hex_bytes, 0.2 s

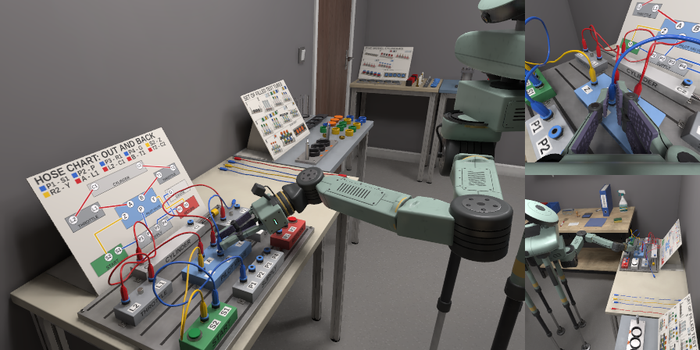R -98 494 749, -86 43 -27, -30 1 95, 11. Base. Camera 579, -1 40 92, 100 3 0

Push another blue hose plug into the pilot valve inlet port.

7AB80082F7F27C37F1FFF800800800
